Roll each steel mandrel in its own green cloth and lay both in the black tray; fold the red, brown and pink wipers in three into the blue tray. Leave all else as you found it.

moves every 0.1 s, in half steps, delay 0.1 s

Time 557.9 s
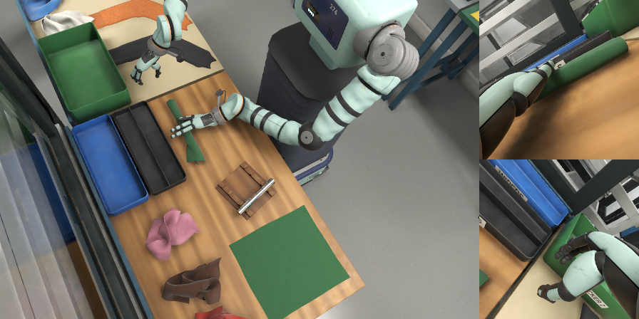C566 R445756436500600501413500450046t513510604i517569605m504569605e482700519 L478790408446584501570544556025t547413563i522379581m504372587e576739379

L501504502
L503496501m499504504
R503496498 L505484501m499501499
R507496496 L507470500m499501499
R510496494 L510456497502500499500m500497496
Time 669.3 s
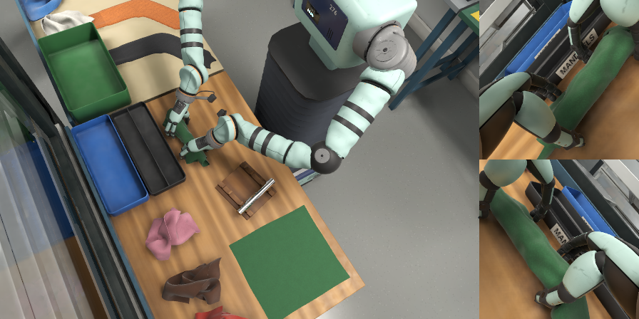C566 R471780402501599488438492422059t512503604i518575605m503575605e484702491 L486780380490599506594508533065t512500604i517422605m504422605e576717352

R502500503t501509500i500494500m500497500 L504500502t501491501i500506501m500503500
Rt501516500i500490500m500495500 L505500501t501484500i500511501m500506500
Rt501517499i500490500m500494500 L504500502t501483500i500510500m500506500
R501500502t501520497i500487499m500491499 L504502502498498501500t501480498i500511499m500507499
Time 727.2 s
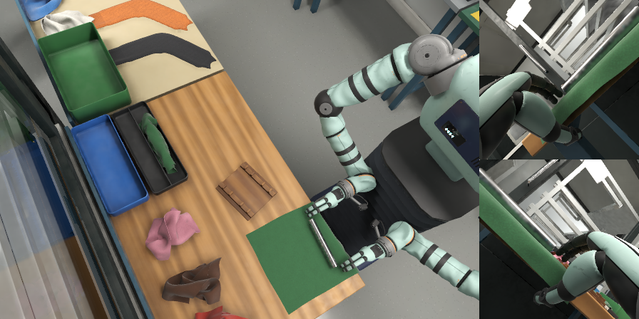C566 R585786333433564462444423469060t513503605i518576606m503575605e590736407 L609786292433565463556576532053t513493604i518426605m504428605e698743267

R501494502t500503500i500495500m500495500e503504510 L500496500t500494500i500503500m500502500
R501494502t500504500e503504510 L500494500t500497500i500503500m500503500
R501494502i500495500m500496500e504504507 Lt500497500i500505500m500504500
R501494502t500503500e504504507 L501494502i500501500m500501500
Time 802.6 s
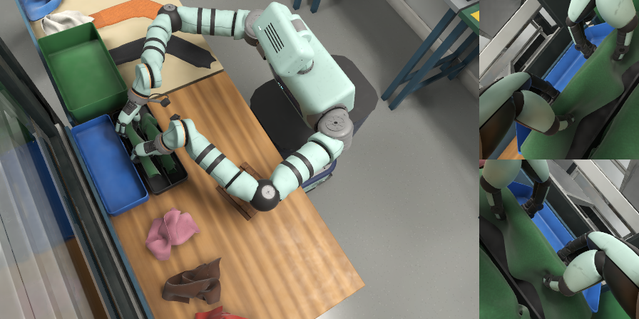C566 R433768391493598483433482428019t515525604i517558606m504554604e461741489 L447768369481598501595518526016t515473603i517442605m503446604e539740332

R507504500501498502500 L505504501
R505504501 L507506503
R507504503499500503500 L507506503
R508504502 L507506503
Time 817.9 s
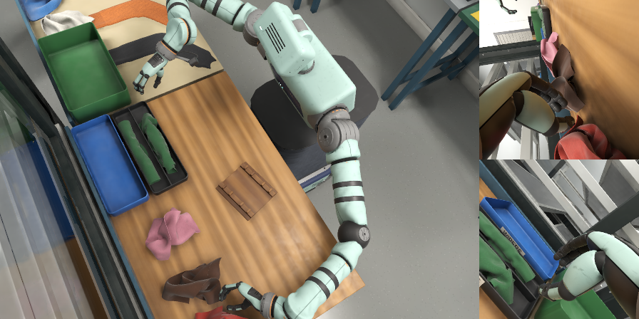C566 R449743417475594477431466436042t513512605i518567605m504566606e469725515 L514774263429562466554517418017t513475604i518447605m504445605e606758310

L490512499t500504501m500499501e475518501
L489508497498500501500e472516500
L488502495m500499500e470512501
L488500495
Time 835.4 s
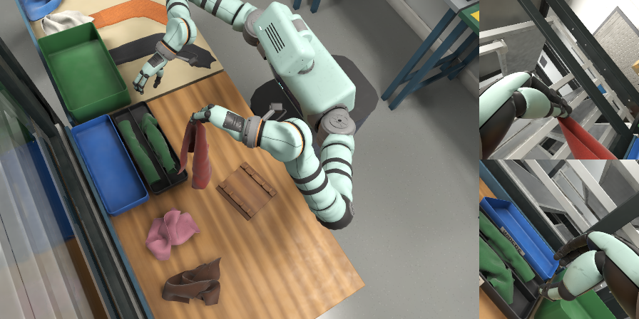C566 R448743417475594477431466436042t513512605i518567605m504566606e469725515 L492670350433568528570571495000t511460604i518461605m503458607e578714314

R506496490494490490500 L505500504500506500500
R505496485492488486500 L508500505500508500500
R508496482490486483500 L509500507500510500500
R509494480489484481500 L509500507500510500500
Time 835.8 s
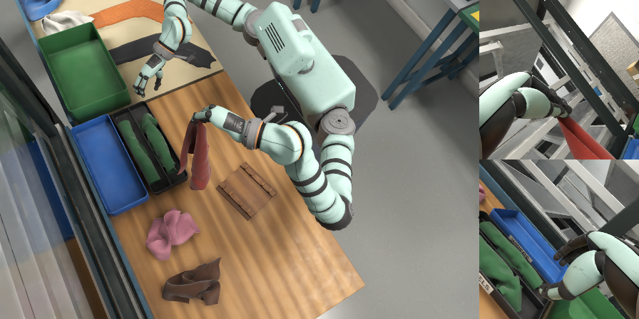C566 R450742414485594470433468433041t513512605i518566605m504566606e469726516 L493671350434569532570571491000t511460604i518461604m503458607e578715314

R508494479486484480500 L509502507500510500500
R508494479486484480500i500501500 L509502507500512500500
R508496479488484479500 L509502507500512500500
R508496479488484479500 L507502508500512500500
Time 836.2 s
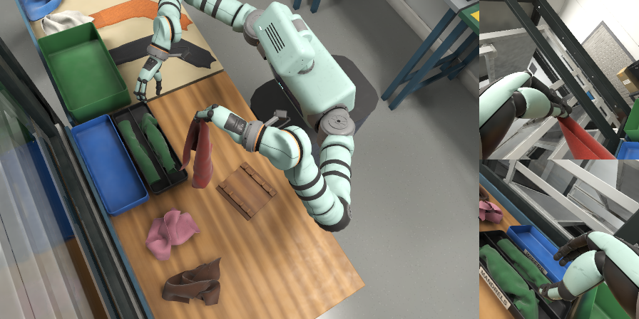C566 R452742409504592461437472427041t513512605i518566605m504566606e468729515 L494672352437569537569571485000t511460604i518461604m503458607e578717314

R508496479490486480500 L507502508500512500500
R508498479490486480500 L509502507500512500500
R508496479489484478500 L509502507500512500500
R508496479489484478500 L509502507500510500500
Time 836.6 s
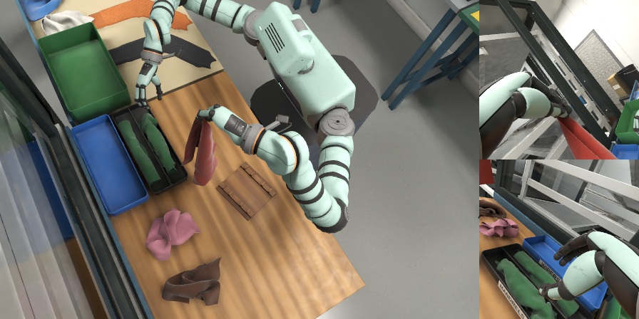C566 R454742404523587455442475423042t513512605i518567605m504566606e467732512 L496673353441569542567571479000t511460604i518461604m503458607e577718313

R507496477489486478500 L507502508500510500500
R509498476491486477500m500501500 L507502508500512500500
R510498478491486477500 L509502507500512500500
R510496478491486477500 L509502507500512500500
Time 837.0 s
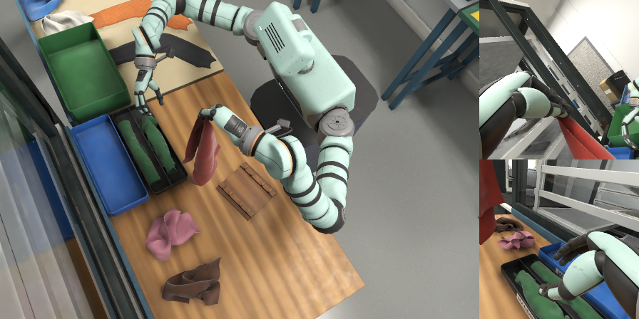C566 R456741398542578453447479418042t513512605i518567605m504567606e464737507 L497674355445569547565571474000t511460604i518461604m503458607e576720313

R510496478491486477500 L510502508500512500500
R509498476492488479500t500499500i500501500 L507502508500512500500
R509498476492488479500 L507502508500512500500
R508498479493486476500 L509502507500512500500
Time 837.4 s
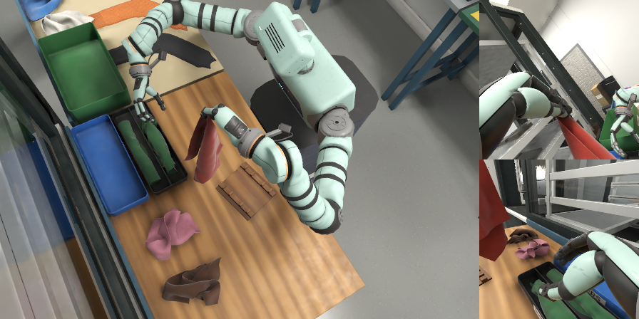C566 R458741393559566454452483414043t513512605i518567605m504567606e462743500 L498675356449569552563571468000t511460604i518461604m503458607e574722313

R510498478493486476500 L509502507500510500500
R509498476494488478500 L507502508500510500500
R509496476496490477500 L508502509500512500500
R510498478496488477500 L507502508500512500500
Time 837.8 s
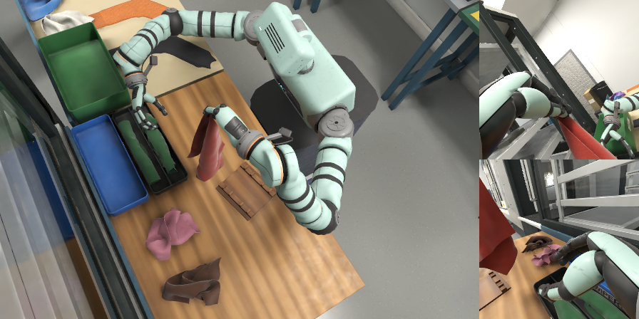C566 R460740388574552458459487410043t513511605i518567605m504567606e462748492 L500677357453568556560571463000t511460604i518461604m503458607e572723313

R512498477495488475500 L507502508500512500500
R511498475495490475500t500499500m500501500e505536450 L507502508500512500500
R510498478496490477500e510540446 L509502507500512500500
R510498478496488477500e511536444 L510502508500512500500
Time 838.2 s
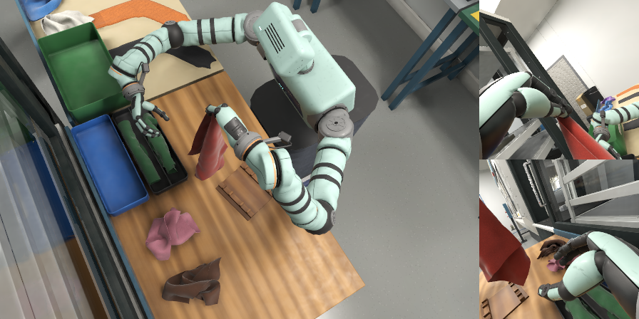C566 R462740382586536464464491407044t513511605i518567605m504568606e462754483 L501678359459569560556571458000t511460604i518461604m503458607e570725314

R512498477497488476500e513532443 L508500509500510500500
R512500477497490476500i500501500e516530444 L507502508500510500500
R512498477497490476500e518526448 L507502508500512500500e478512506
R512498477497490476500e519522447 L508502509500512500500e474516506
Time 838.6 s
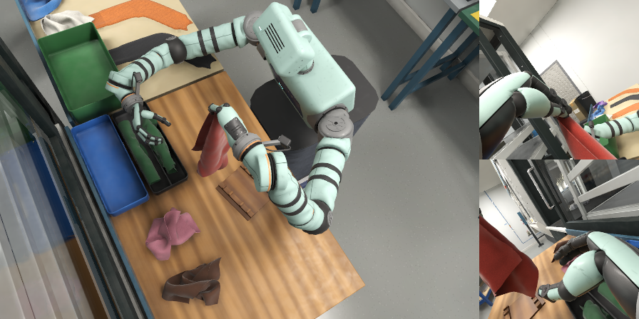C566 R464740377594519471471494404045t513511605i518568605m504568606e465761472 L503679360464568563553571453000t511460604i518461604m503458607e569726314

R512498477500490477500e521520446 L507502508500512500500e475516508
R512496477500492477500e522516447 L507500508500512500500e476512507
R511498479499492479500e522514454 L506502510500510500500e477512509
R509498483499494482500e519512458 L505500509500508500500e479512508
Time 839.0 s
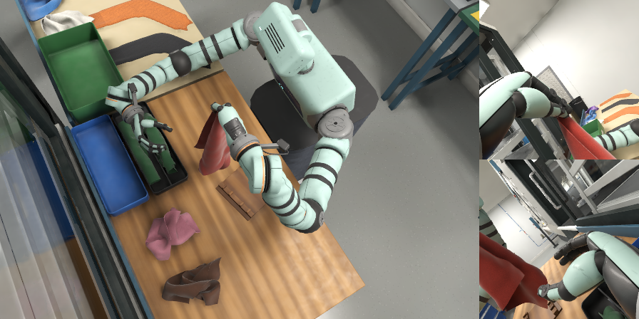C566 R466739372598501478478498402045t513511605i518568605m504568606e469765461 L504680361469568566548571449000t511460604i518461604m503458607e564728315

R509498488501496486500e517508466 L504500507500506500500e479510508
R499498503500500500500 L499498503500500500500e498502501
R499498503 Le502494499
hold
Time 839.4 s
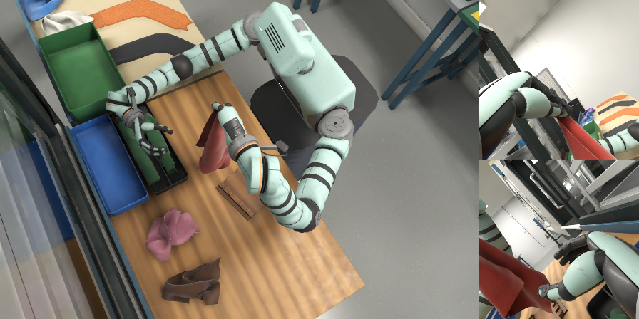C566 R466739370598497480480499402045t513511605i518568605m504568606e470766458 L504680362471568567547571448000t511460604i518461604m503458607e562730316

hold
L502496503
hold
hold
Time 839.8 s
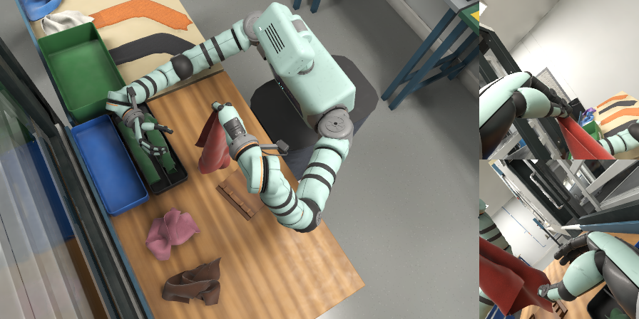C566 R467739370598498480480499402045t513511605i518568605m504568606e470767458 L504680362471568567547571448000t511460604i518461604m503458607e563729316

hold
hold
hold
hold
hold
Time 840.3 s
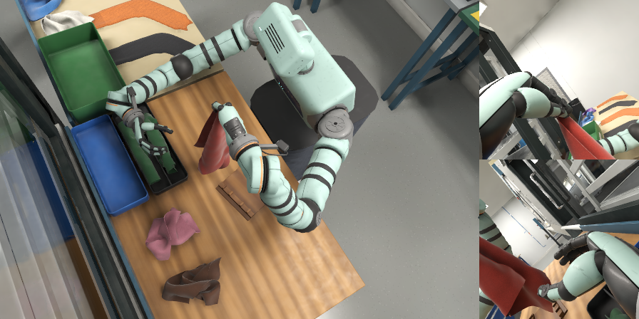C566 R467739370598498480480499402045t513511605i518568605m504568606e470767458 L504680362471568567547571448000t511460604i518461604m503458607e563729316

hold
hold
hold
hold
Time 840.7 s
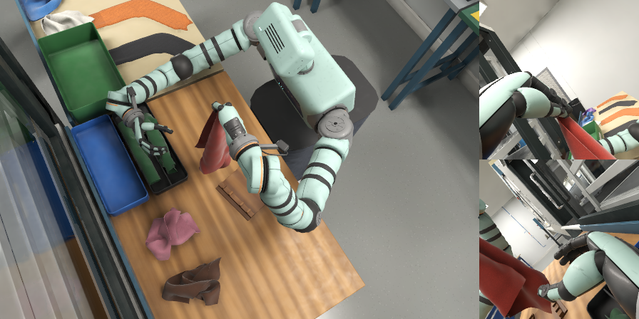C566 R466739370598498480480499402045t513511605i518568605m504568606e470767458 L504680362471568567547571448000t511460604i518461604m503458607e563729316

hold
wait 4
R502490503501500502500 L502494503
R504480502500500504500e502490487 L502490503e485500506
R505470501501500506500e505488481 L502484503e480498510
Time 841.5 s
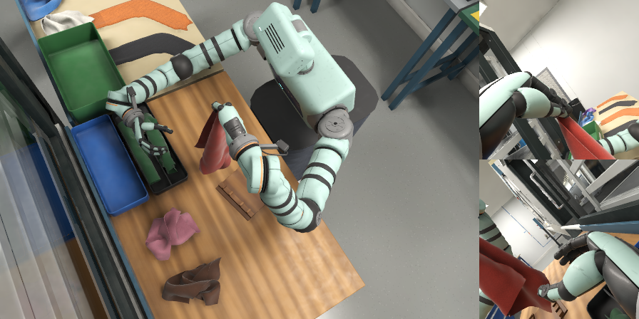C566 R466739370598498480480499402045t513511605i518568605m504568606e470766458 L504680362471568567547571448000t511460604i518461604m503458607e562729316

R507464500502500508500t500501500i500499500e504482479 L501480502e481494511
R510460501502500511500 L501478502e483488510
R512458500502500511500m500499500 L502478503
R516458500502500511500 L502478503
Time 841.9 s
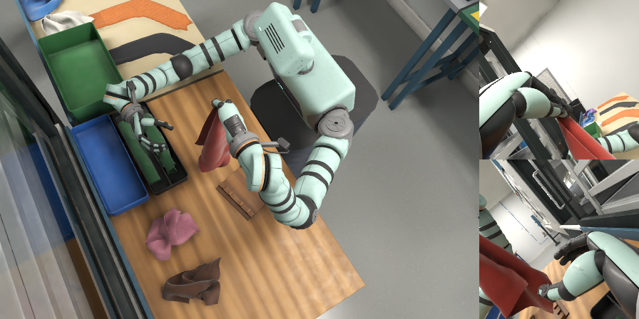C566 R468732370598504480480499402044t513511605i518568605m504568606e470763455 L504676362471568567547571448000t511460604i518461604m503458607e559727318

R518460499502500511500 L502476503
R521464499502500511500 L502476503
R522468498502500511500t500501500 L502478503e486488511
R522472498502498511500i500499500 L502480503500498500500e487492510
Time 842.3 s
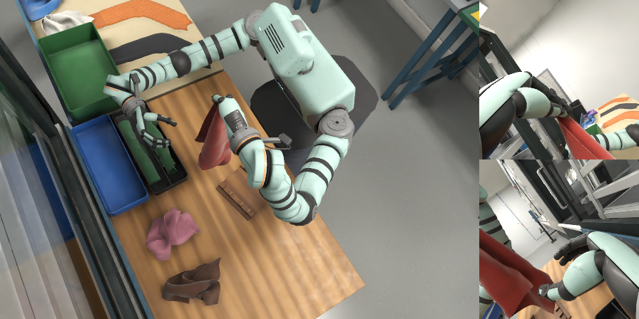C566 R471724369597513480480499402043t513511605i518567605m504567606e469757454 L504672362471568567547571448000t511460604i518461604m503458607e558723319

R522476498503498510500m500499500 L502480503
R528478497502500508500 L502480503
R531480498501500509500 L501480502
R531484498501498509500t500501500i500499500 L502482503
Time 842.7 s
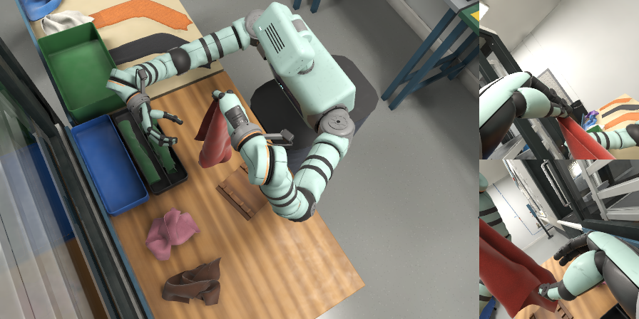C566 R476720368596520481481500402042t513512605i518567605m504566606e469753453 L504668362471568567548571448000t511460604i518461604m503458607e557720321

R530488499501498506500 L502484503e487494510
R525492499502500503500 L502488503e481498511
R518494499501500502500 L499492503e485500509
Le490502506
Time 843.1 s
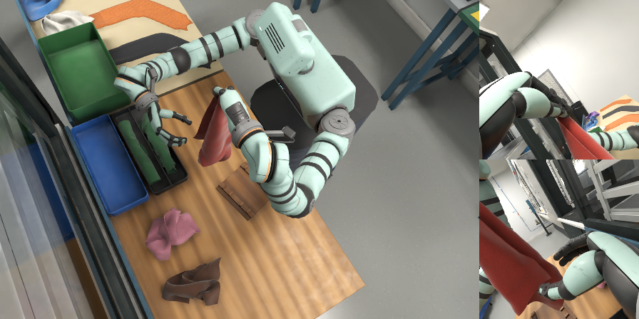C566 R482718367595525482482500402041t513513605i518566605m504566606e469751453 L504665362471568567548571448000t511460604i518461604m503458607e555718323

hold
hold
R502498503
hold
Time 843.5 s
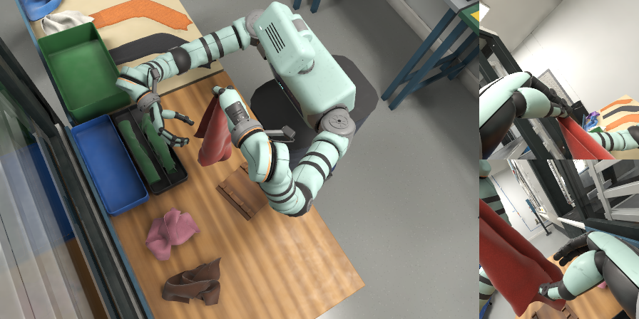C566 R483717367595525482482500402041t513513605i518566605m504566606e469751453 L504665362470568567548571448000t511460604i518461604m503458607e554718323

hold
R505496504499500503500m500499500
R508498505
R512498505t500505499i500497499m500498499
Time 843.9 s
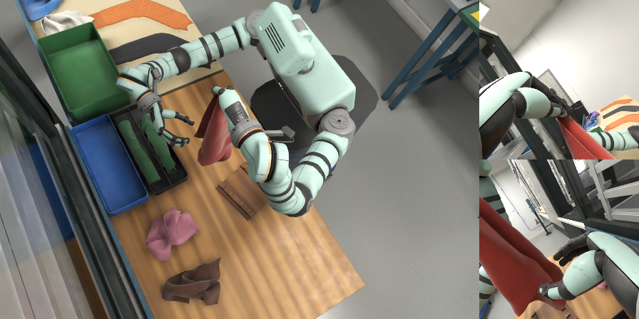C566 R483718367595526482482500402041t513513605i518566605m504566606e469751453 L504665362470568567548571448000t511460604i518461604m503458607e554718323

R514500503t500502500i500498500
R516500504t500506499i500496499m500497499
R519500505t500501500i500499500m500499500
R517500506t500505500i500497500m500499500
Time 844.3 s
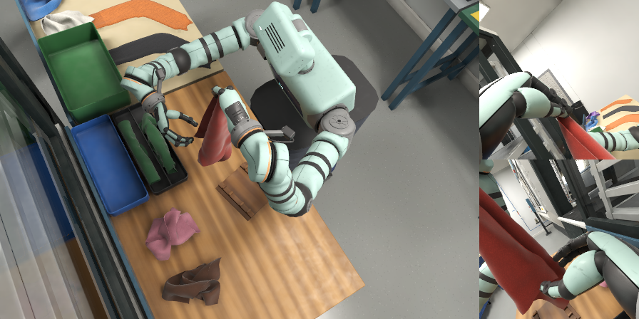C566 R486718367595526482482500402033t513517604i518562605m504563605e469752453 L504665362470568567548571448000t511460604i518461604m503458607e554718323

R515498505t500498501i500501501m500501501
R511498503t500498500m500499500
R507498503i500501500m500499500
R505498504t500499500
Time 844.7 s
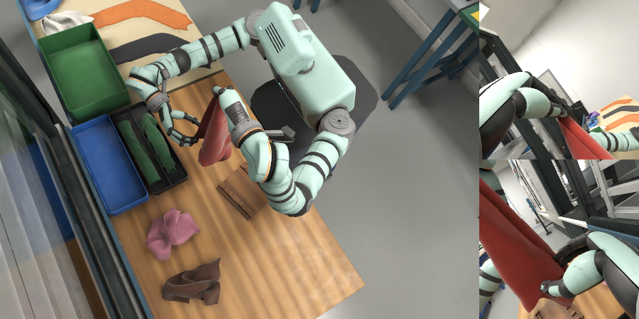C566 R489719368595526482482500402034t513517604i518563606m504563605e469754454 L504665362470568567548571448000t511460604i518461604m503458607e554718323

hold
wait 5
R500498504
hold
hold
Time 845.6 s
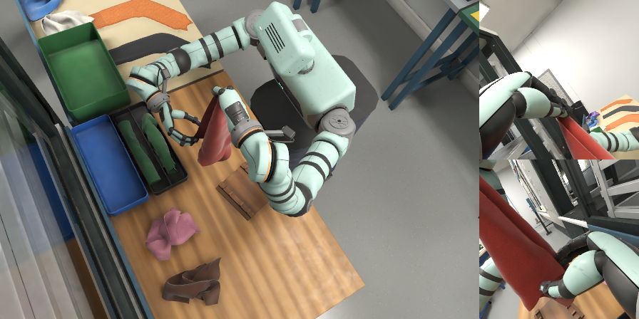C566 R489719368595526482482500402034t513516605i518563605m504563605e469754454 L504665362470568567548571448000t511460604i518461604m503458607e554718323

hold
Rt500505500i500496500m500495500
hold
Rt500505500i500496500m500495500
Rt500504500i500496500m500495500
Rt500504500i500496500m500495500
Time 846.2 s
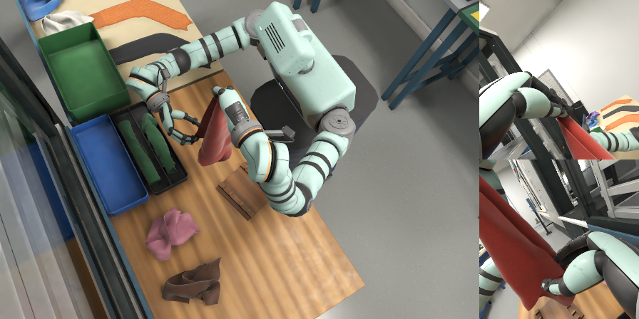C566 R489719368595526482482500402025t513520605i518559605m504558605e469754454 L504665362470568567548571448000t511460604i518461604m503458607e554718323

Rt500504500i500496500m500495500
Rt500504500i500495500m500495500
Rt500505500i500495500m500495500
Rt500505500i500495500m500495500
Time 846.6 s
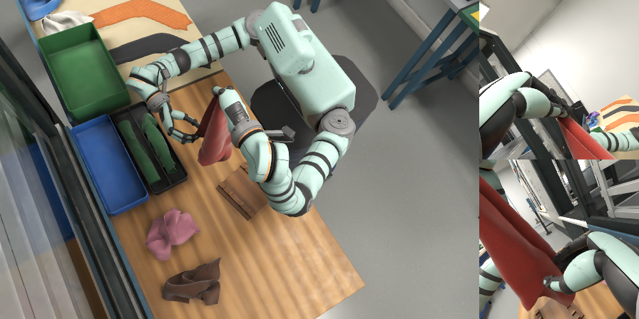C566 R489719368595526482482500402015t513525605i518554605m504552605e469754454 L504665362470568567548571448000t511460604i518461604m503458607e554718323

Rt500505500i500495500m500495500
Rt500505500i500495500m500495500
Rt500505500i500495500m500495500
Rt499505500i500495500
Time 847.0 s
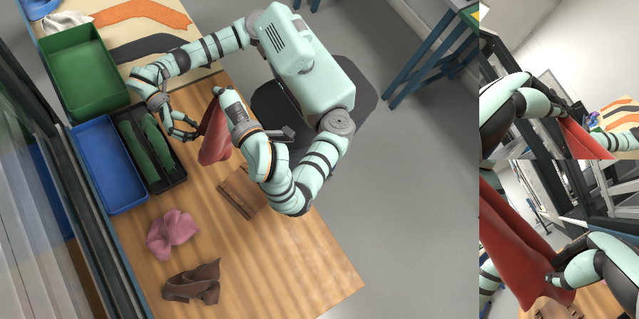C566 R489719368595526482482500402003t513531605i518548605m504545605e469754454 L504665362470568567548571448000t511460604i518461604m503458607e554718323

Rt499505500i500494500m500495500
Rt500506500i500494499m500495500
Rt500508499i500493498
Rt501513496i499492497m500496498
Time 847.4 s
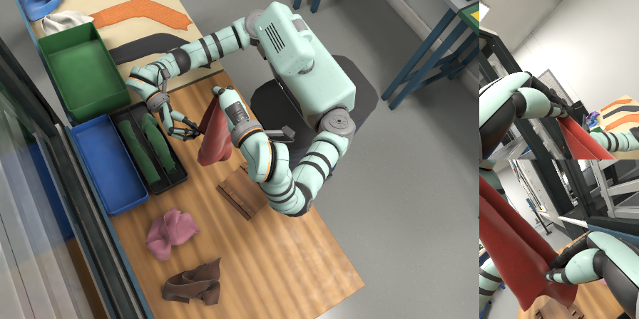C566 R489719368595526482482500402000t513533606i518544606m504541606e469754454 L504665362470568567548571448000t511460604i518461604m503458607e554718323

Rt502523492i498485494m501492496
Rt502529488i497481491m501489494
hold
hold
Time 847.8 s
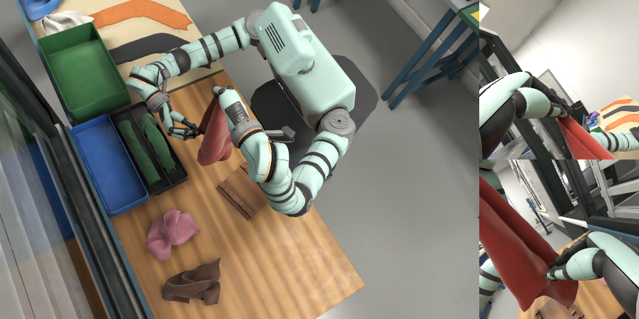C566 R489719368595526482482500402000t513535606i518543606m505540606e469754454 L504665362470568567548571448000t511460604i518461604m503458607e554718323

Rm501492495
R504498502500500500500
hold
Rm501495497
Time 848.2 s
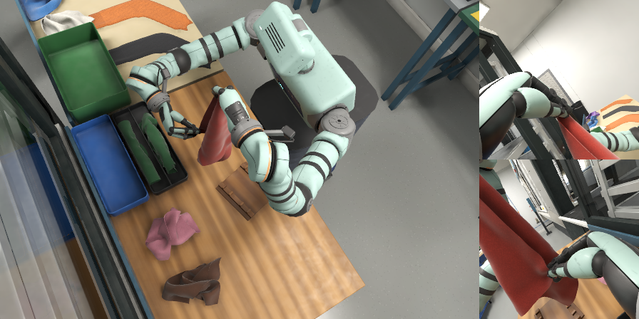C566 R489719368595526482482500402000t513538605i519542606m503536604e469754454 L504665362470568567548571448000t511460604i518461604m503458607e554718323

hold
hold
hold
hold
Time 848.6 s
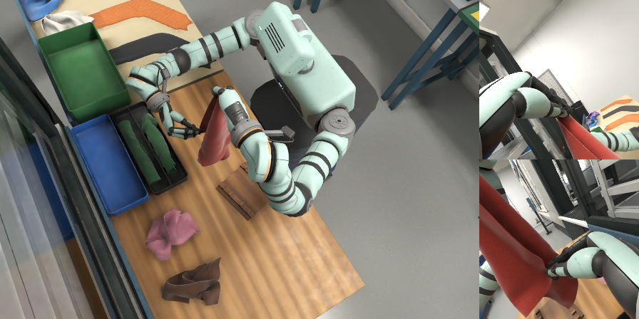C566 R489719368595526483482500402000t514538605i519543606m506537605e469754454 L504665362470568567548571448000t511460604i518461604m503458607e554718323

hold
hold
hold
hold
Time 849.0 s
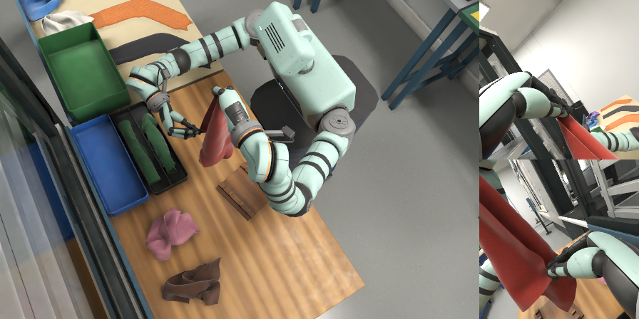C566 R489719368595526482482500402000t515538605i519544606m506536605e469754454 L504665362470568567548571448000t511460604i518461604m503458607e554718323

hold
hold
hold
R501496502
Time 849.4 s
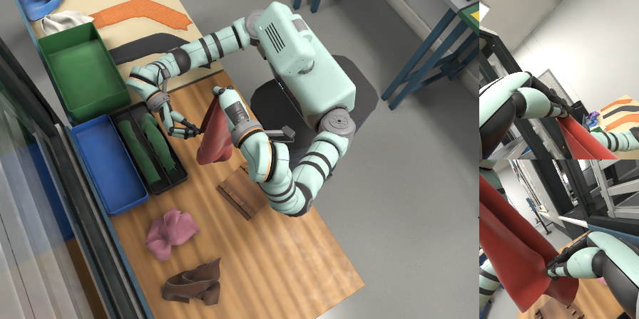C566 R489719368595527482482500402000t515538605i519544606m506536605e469754454 L504665362470568567548571448000t511460604i518461604m503458607e554718323

hold
hold
hold
hold
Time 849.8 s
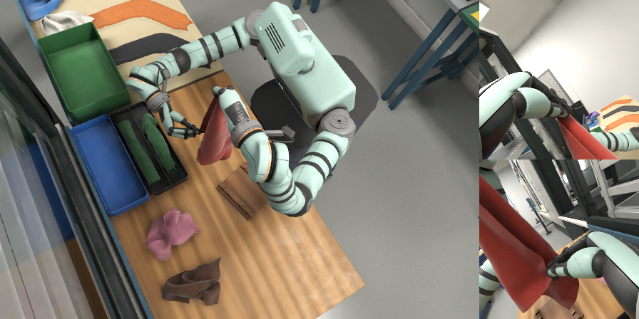C566 R489719368595527482482500402000t515538605i519544606m506536605e469754454 L504665362470568567548571448000t511460604i518461604m503458607e554718323

hold
hold
hold
hold
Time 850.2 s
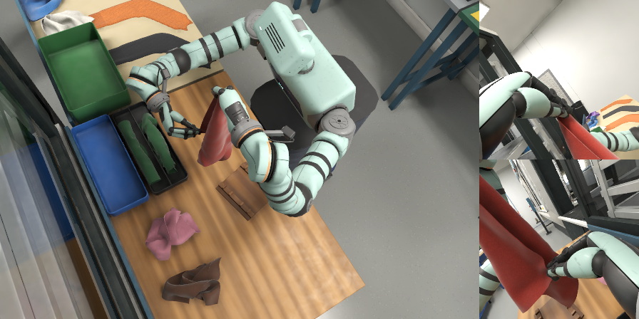C566 R489719368595526482482500402000t515538605i519544606m506536605e469754454 L504665362470568567548571448000t511460604i518461604m503458607e554718323

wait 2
R500496507501502502500 L502498503
R497496511500504504500 L499500503500498500500
R492494514501506509500 L498502504498496501500
R488494519502508511500 L497504502498494501500
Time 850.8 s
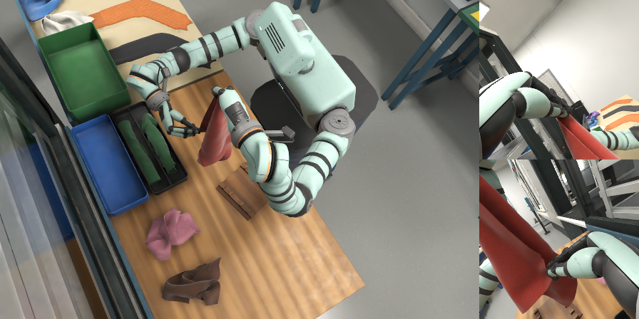C566 R489719369594528481480500402000t515538605i519544606m506536605e468754455 L504665362470568567548571449000t511460604i518461604m503458607e554719323

R487492522503510512500 L497506502500492500500
R484492524504512514500 L494506501500492500500
R482490525505512516500 L493506500498492501500
R481490523505512516500 L491506501498492501500
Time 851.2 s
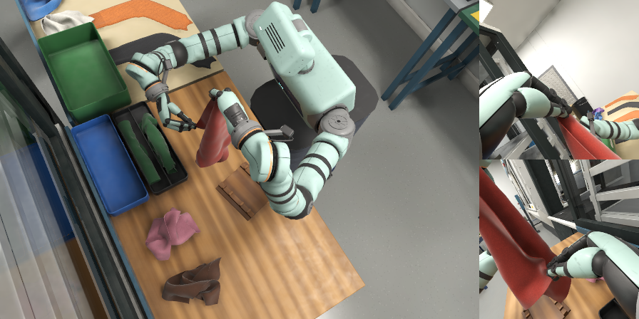C566 R485718372589537475473500404000t515538605i519544606m506536605e466751460 L502667361466569565551571451000t511460604i518461604m503458607e555720322

R481490523504512514500 L491506501500492500500
R483488522504510514500 L491504501500490500500
R483488522505510516500 L491504501498490501500
R480488521505512516500 L490504499498492501500
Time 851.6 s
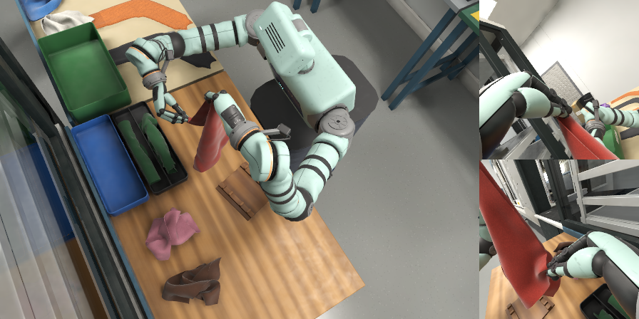C566 R480717377582548469465499406000t515538605i520544606m506537605e463747466 L500669361462569562554571454000t511460604i518461604m503458607e556722321

R479488519504512514500 L488504500500492500500
R479486519504512514500 L487502498500492500500
R479486519505512516500 L487502498498492501500
R479486519503512517500 L486502499498490501500
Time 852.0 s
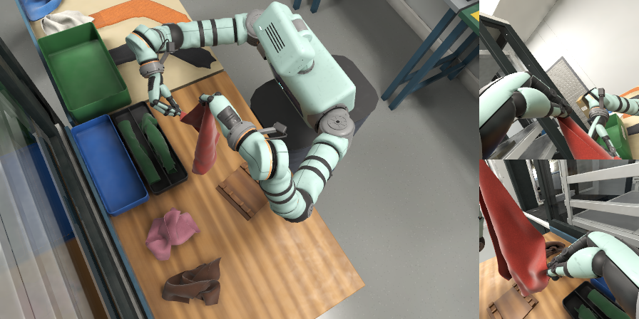C566 R475715381573558463456498410000t515538605i519544606m506537605e462742471 L497671360458569559556571457000t511460604i518461604m503458607e556723321

R478484518502512515500 L485502498498490501500
R477484516504512514500 L485500498500492500500
R477484516505512516500 L484500496500492500500
R477484516503512517500t501524489 L484502496498490501500
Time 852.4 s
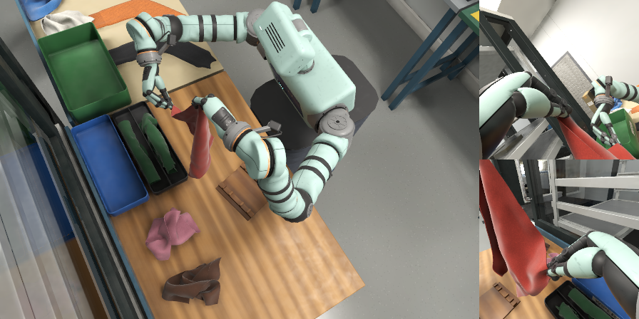C566 R470713384562566459449495414000t515539605i519544606m506537605e462737475 L493672359454569556559571461000t511460604i518461604m503458607e556723321

R477484516503512517500 L485504498498490501500
R477486516505510516500 L483504499499492503500
R477488516504512514500e500492500 L482506497499492503500
R476488514504512514500e500494500 L481508495500490500500
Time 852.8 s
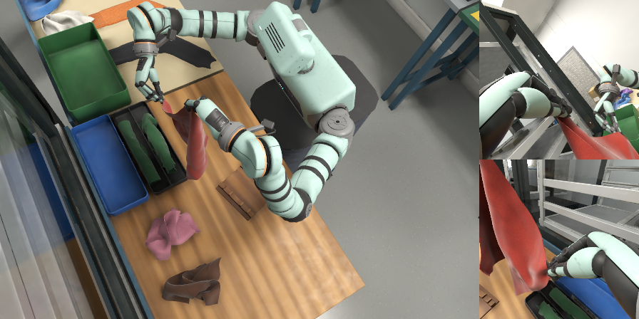C566 R464710387550575456443491419000t515538605i519544606m506536605e462732478 L488673358450569552561571464000t511460604i518461604m503458607e555724321

R477488512504512514500 L479508496500490500500
R477488512503512517500 L480508498498492501500
R476488514503512517500 L480510498498492501500
R475488513505512516500 L479510496500490500500
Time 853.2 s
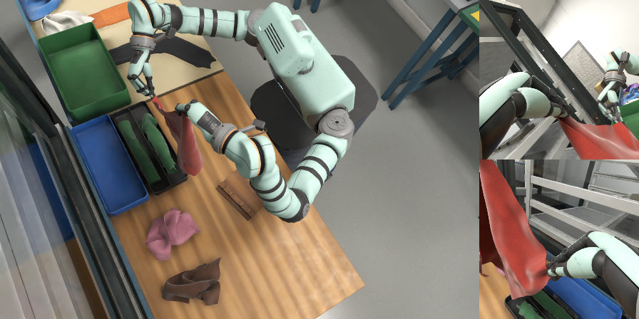C566 R457709390537581454437486424000t515539605i519544606m506536605e462730479 L483675357446569548563571468000t511460604i518461604m503458607e554726321

R476488510505512516500 L477512497500490500500
R476488510502512515500 L477512497498492501500
R476488510502512515500 L476510495498492501500
R476486510505512516500 L477510497500490500500
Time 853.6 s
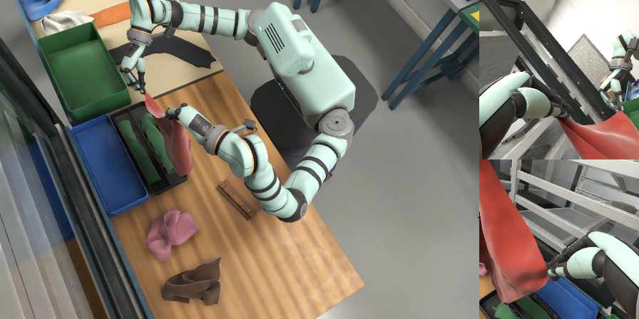C566 R451707392524586454432481429000t515538605i519544606m506536605e462727481 L478679356443569544565571472000t511460604i518461604m503458607e553728322

R476486510505512516500 L477510497500490500500
R476486510503512517500 L477510497498490501500
R475486508502512515500 L475510496498492501500
R475486508504512514500 L475510496499492503500
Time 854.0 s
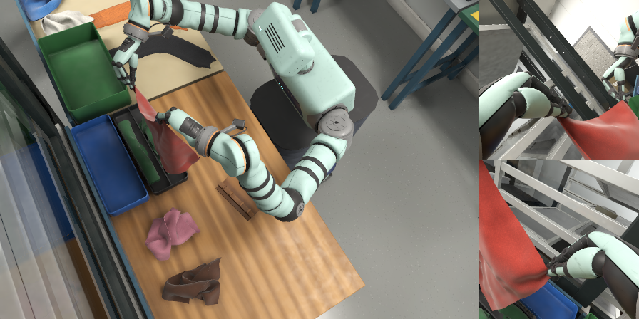C566 R444705394509589455428475435000t515539605i519544606m506537605e463724481 L472682354440570540567571476000t511460604i518461604m503458607e551729323

R474486506505514516500 L473510497499490503500
R475486505503514517500 L473512497498490501500
R475488505503512517500 L473512497500492500500
R474488506505512516500 L473512497500492500500
